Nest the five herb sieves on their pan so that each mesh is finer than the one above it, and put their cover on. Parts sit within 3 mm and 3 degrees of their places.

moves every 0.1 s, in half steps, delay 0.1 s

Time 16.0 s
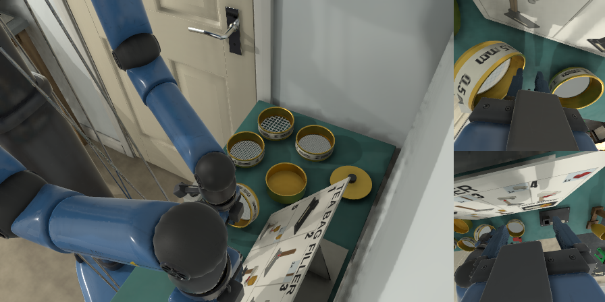C551 R480645292500600500450500413094e409611321 L478700353499600501458500409028e437618417

hold
hold
L500490503
L501478502
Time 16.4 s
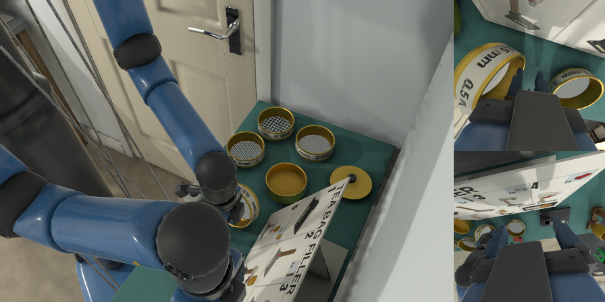C551 R480645292500600500450500413094e409611321 L478700354500600500458500409028e436618418

L500464500
L500458500
L500464500
L500476500
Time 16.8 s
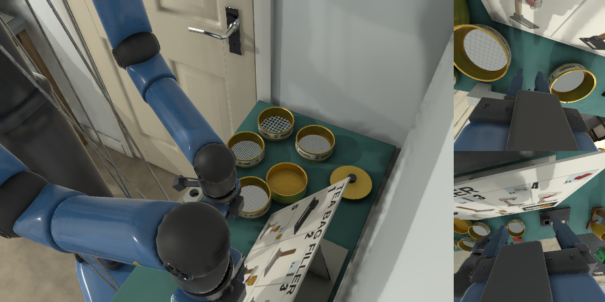C551 R480645292500600500450500413094e409611321 L478693354500600500458500409028e435618420

L500488500
hold
hold
L508500509
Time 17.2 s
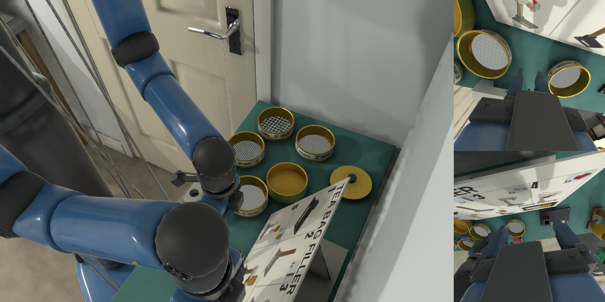C551 R480645292500600500450500413094e409611321 L478690354499600500458500409028e435618420

L517500520
L528504536
L536510546
L528530534500500497500
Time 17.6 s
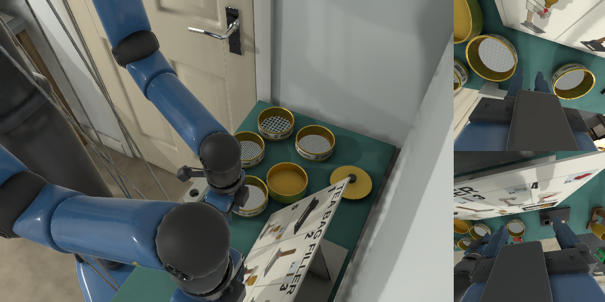C551 R480645292500600500450500413094e409611321 L482691360499600500458500409028e435618422

L517548517
L505542506
L501526502
L500512500
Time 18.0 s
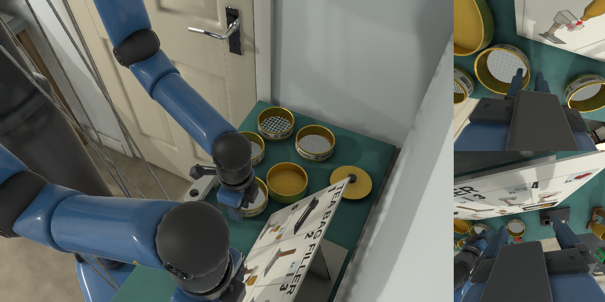C551 R480645292500600500450500413094e409611321 L486699363500600500458500409028e436618421

L500504500
hold
hold
L498500501500500500472
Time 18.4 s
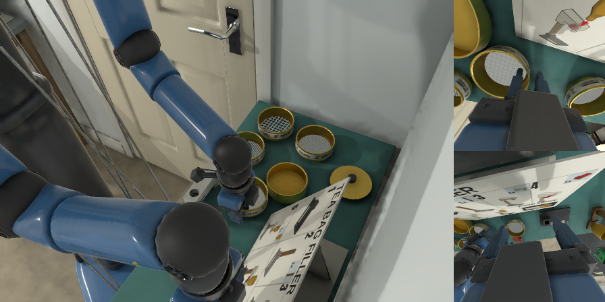C551 R480645292500600500450500413094e409611321 L486701363500600500458500409028e436618421

hold
hold
hold
hold
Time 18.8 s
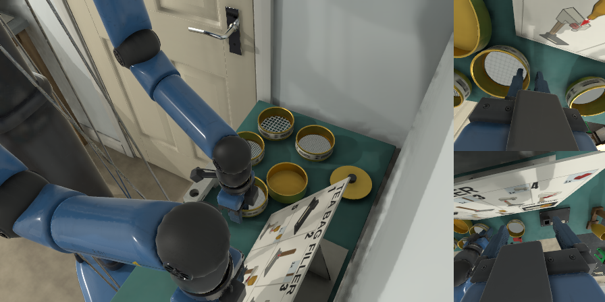C551 R480645292500600500450500413094e409611321 L486701363500600500458500409012e436618421

hold
hold
hold
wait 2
L500486500
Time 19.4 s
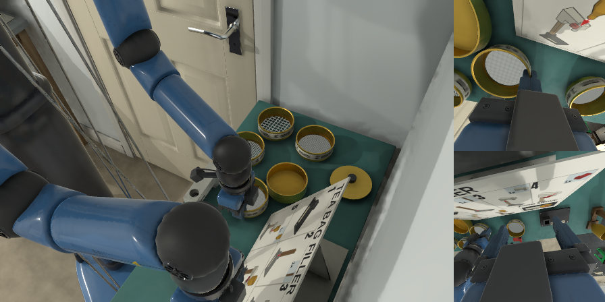C551 R480645292500600500450500413094e409611321 L486701363500600500458500409004e436618421

L500472500
L500448500
L504430502
L526436512500506500500
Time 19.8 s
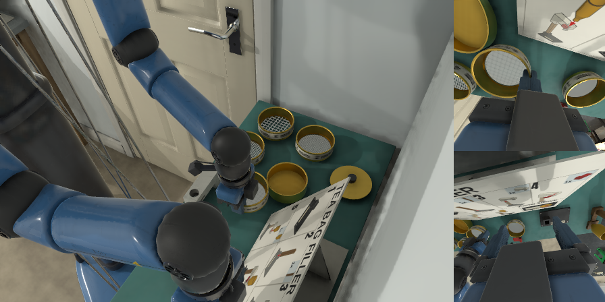C551 R480645292500600500450500413094e409611321 L486690363501600500458500409004e434618423

L549456524501512502500
L570478533501514502500
L578496536500516500500
L570506533500514500500
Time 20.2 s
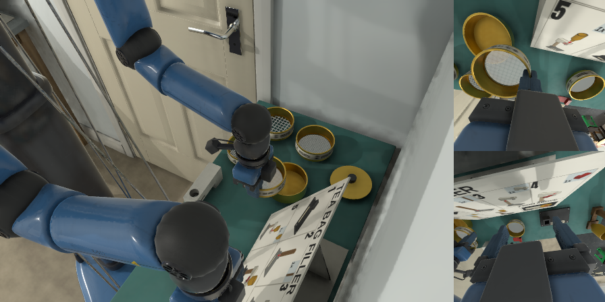C551 R480645292500600500450500413094e409611321 L500685370499600499448499414004e439618421

L555508525502512499500
L533510517
L515512508500504497500
L505512503
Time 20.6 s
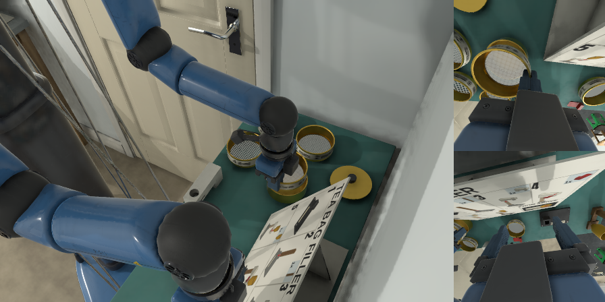C551 R480645292500600500450500413094e409611321 L508687374500600500443500418004e443617419

L501508502
L500504500
L500504500
hold
